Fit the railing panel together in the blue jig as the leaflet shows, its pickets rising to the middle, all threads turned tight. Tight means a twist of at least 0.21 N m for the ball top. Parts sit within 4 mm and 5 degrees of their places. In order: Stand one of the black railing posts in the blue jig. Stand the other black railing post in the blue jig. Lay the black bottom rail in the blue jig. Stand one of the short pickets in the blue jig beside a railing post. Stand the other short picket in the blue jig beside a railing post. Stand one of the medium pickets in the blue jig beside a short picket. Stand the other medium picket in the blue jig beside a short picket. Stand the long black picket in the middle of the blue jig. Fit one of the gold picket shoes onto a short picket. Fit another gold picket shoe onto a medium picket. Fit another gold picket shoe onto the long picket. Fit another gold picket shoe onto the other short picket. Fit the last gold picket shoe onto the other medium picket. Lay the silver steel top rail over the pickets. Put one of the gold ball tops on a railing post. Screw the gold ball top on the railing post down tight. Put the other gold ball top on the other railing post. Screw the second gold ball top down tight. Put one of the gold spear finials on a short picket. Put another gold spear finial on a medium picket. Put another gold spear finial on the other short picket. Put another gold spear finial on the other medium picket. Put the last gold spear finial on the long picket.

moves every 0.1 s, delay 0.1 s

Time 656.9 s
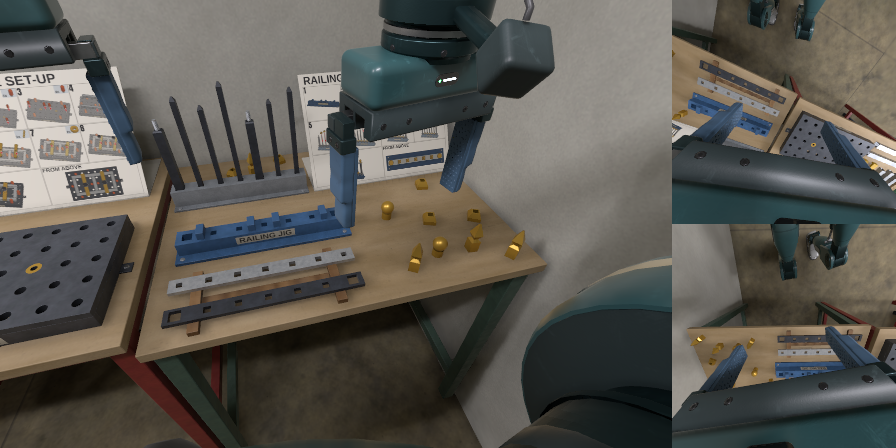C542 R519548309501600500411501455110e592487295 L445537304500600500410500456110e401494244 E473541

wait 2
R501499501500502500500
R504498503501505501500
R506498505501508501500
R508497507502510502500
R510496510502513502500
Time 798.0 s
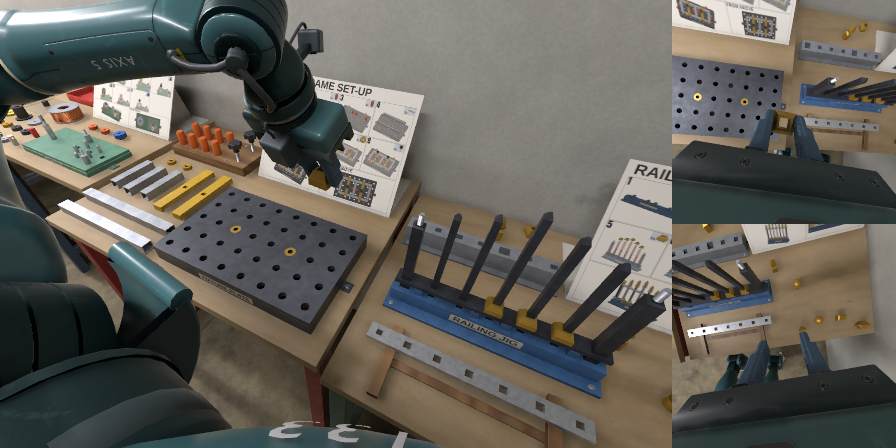C542 R609564264515594530591499459043e624519176 L499563340526589537582499443028e410525323 E535542

B500500532
B500500520
hold
hold
hold
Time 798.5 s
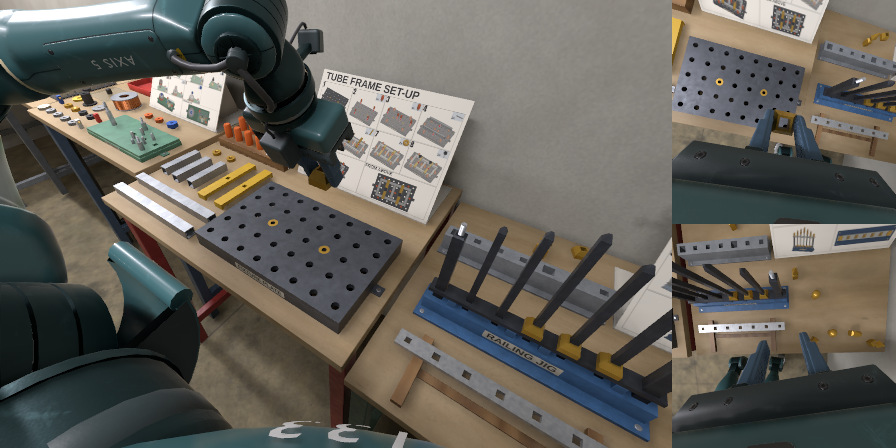C542 R609564264515594530591499459043e624519176 L499563340526589537582499443028e410525323 E535542

B500500501 E492500
E470500
E438500
E405500
E379500
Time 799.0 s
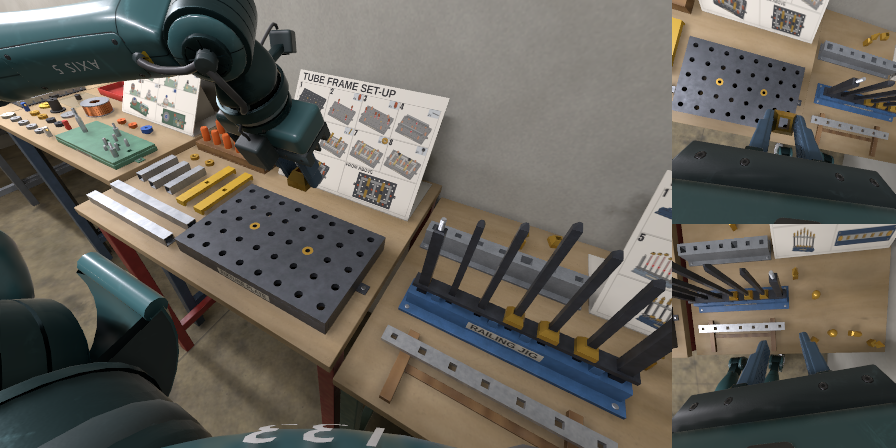C542 R605564275512594532595499469043e628519189 L488563339522589539588499452028e401525313 E529542

E365500
E365500
E380500
E408500
E445500
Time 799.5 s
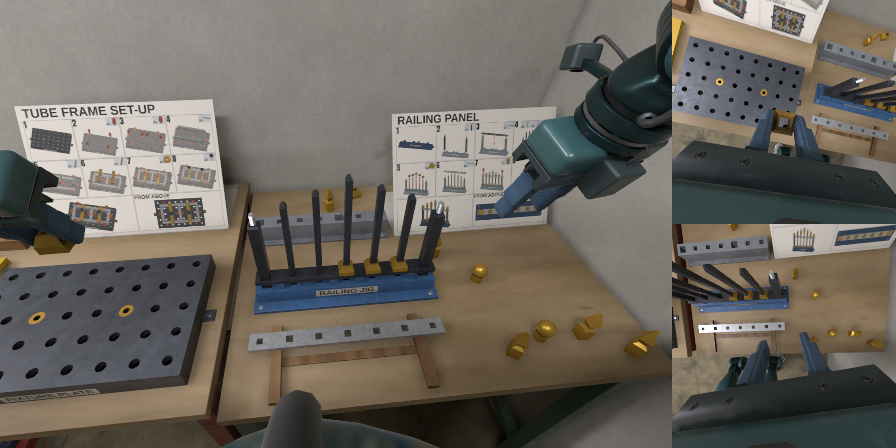C542 R553564328489594532594499535043e625519275 L422563306493589545598499517028e370525231 E490542

hold
hold
hold
hold
hold
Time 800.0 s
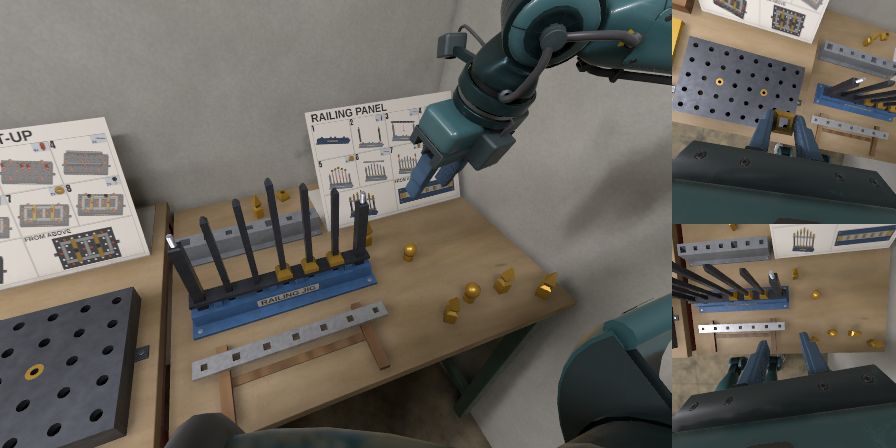C542 R533564336483594530586499552043e614519298 L408563289484589543593499536028e372525206 E479542

hold
L509502510
L518505522
L526508533
L531509538500501500500
L533510540e517479555
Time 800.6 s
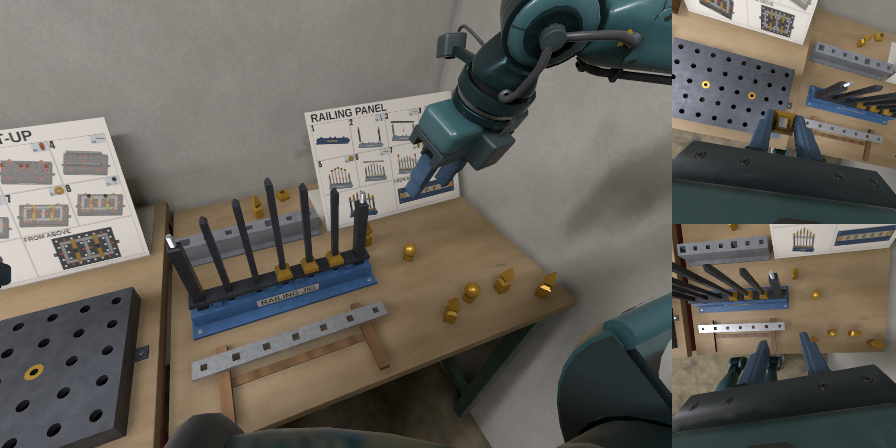C542 R533564336484594530586499552043e614519298 L417566299484589542593500536028e373519217 E479542

L534510540e521481553
L534509541
L534509541
L533510541
L534510541500501500500
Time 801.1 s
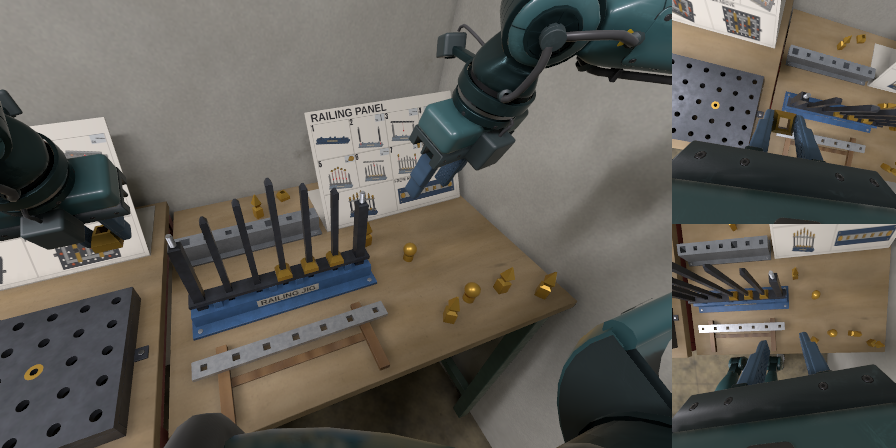C542 R533564336484594530586499552043e614519298 L435571320484590542594500535028e385511246 E479542

L532509539
L530508537501501500500e531502535
L524506530
L517504522
L508502511
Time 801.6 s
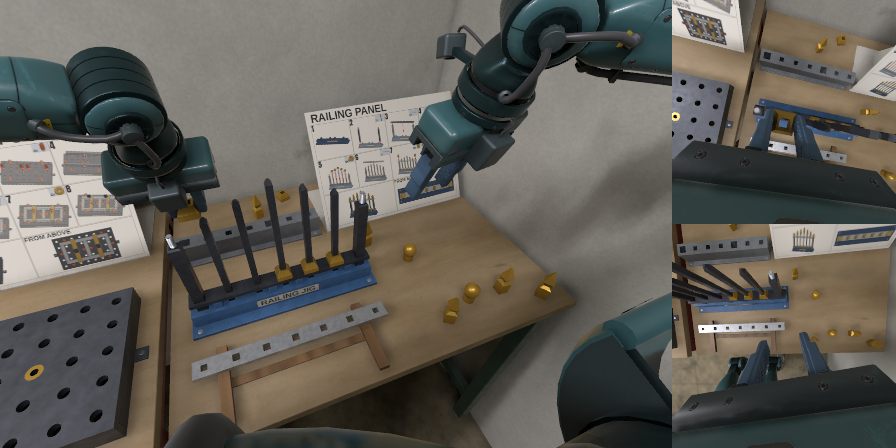C542 R533565336484594530586499552043e614519298 L450576339485589542594500534028e401513267 E479542

hold
L500499500
hold
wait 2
L499506501500500500509
L498512501
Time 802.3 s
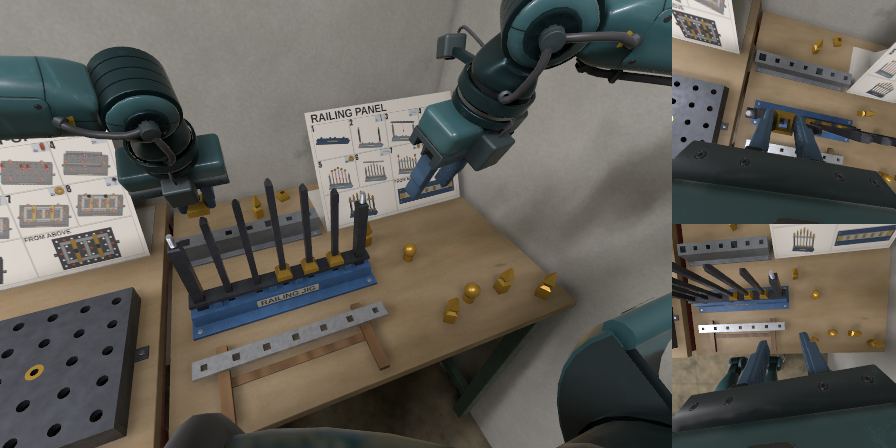C542 R533564336483594530586499552043e614519298 L451576341485589543594500534028e403513269 E479542

L498515501
L499515500
L500519500
L501523500
L500521500504500502500
